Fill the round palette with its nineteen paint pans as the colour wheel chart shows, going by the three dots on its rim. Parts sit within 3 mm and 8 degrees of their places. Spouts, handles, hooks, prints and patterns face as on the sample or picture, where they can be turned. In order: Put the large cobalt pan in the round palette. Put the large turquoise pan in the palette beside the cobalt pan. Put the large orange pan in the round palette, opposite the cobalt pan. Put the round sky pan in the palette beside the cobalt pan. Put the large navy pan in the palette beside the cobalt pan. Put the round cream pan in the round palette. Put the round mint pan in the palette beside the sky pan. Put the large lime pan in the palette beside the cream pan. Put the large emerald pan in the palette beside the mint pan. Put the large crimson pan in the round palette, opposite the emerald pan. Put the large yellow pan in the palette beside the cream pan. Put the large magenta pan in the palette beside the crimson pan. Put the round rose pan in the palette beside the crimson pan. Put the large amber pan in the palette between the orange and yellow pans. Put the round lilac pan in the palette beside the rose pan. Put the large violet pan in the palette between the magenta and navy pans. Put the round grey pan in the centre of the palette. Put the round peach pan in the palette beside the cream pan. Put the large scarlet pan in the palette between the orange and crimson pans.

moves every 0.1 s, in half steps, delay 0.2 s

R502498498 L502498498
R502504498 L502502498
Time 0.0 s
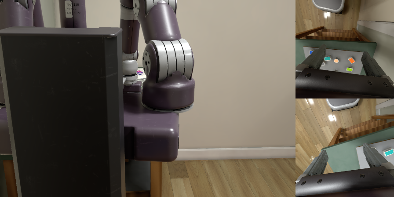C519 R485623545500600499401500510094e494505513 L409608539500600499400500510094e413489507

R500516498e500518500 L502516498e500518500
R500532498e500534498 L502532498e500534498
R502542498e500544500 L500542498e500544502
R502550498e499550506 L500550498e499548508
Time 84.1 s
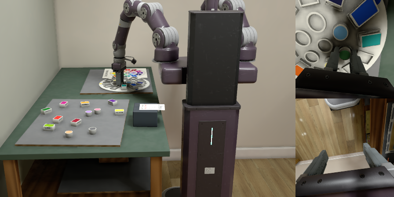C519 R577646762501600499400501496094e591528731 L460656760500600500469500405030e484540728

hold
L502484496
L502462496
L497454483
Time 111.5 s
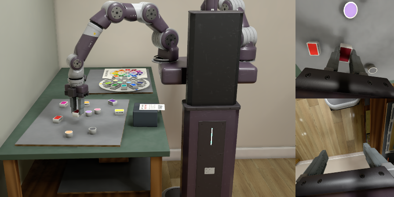C519 R577646761501600500400501496094e591528732 L424647623499600499592500460028e465538642

L535498605
L537498604
L537498604502502499500
L536498607
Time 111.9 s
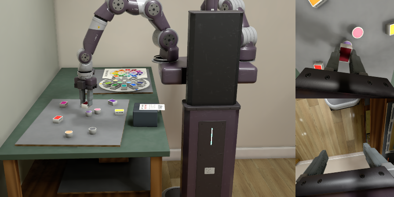C519 R577646762501600499400501496094e591528731 L431646646500600499592500460028e467530655

L535498605503502501500
L535500605
L535500605
L535498605
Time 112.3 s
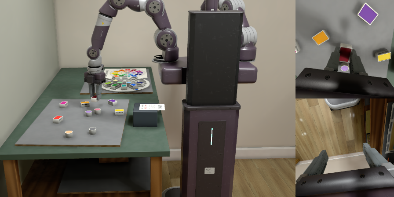C519 R577646762501600499400501496094e591528731 L438646669500600499591500458028e470526668

L537498604502502499500
L535498605
L534498603504502500500
L535498605
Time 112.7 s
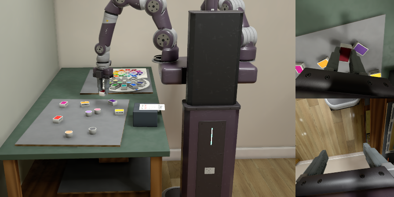C519 R577646762501600499400501496094e591528731 L446646692500600498591500458028e473525683

L537498604
L538498606502502499500
L536498607
L537498604
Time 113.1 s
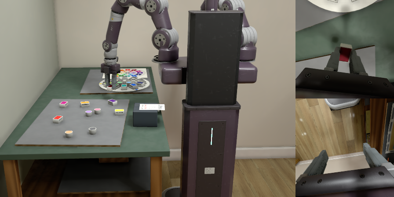C519 R577646762501600499400501496094e591528731 L453646715500600499590500457028e478525698

L535498605504502500500
L535498605
L535498602502502499500
L537496604
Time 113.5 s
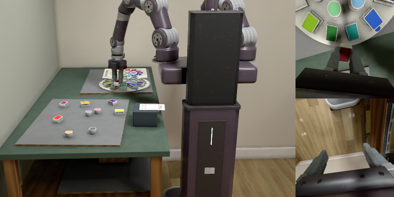C519 R577646762501600499400501496094e591528731 L460647738500600499590500456028e484528711

L537496604
L535498605
L536498607503502501500
L537498604
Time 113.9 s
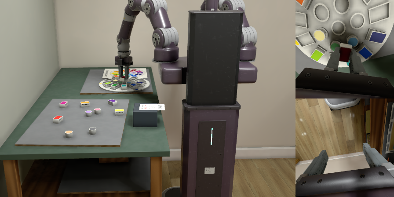C519 R577646762501600499400501496094e591527731 L468646760500600499589500455028e490532723

L537496604502502499500
L534496596
L531500586
L523512566
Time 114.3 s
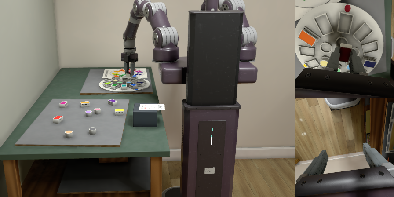C519 R577646762501600499400501496094e591527731 L476646786500600498589499454028e497544737

L515522545
L509522523
L504516507
L502508499
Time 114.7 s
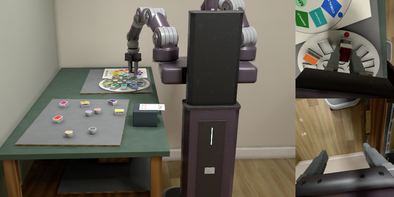C519 R577646762501600499400501496094e591527731 L479650796500600499589499454028e498552742

L502500499
hold
hold
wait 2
L502498496
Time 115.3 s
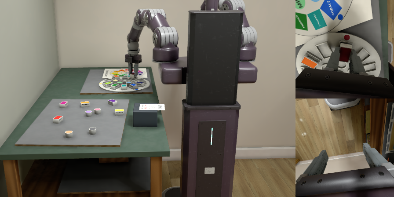C519 R577646762501600499400501496094e591527731 L479652797500600499589500454028e499554743

L502496496
L502496496
hold
hold
hold
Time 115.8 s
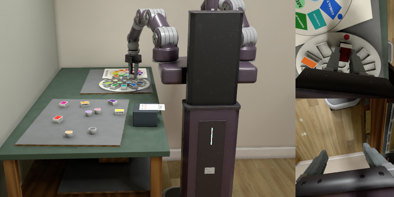C519 R577646762501600499400501496094e591527731 L479652796500600499589500454028e499554743

L500500500502502499500
L501504502
L502506499
L501508495
L500510496
L502510499
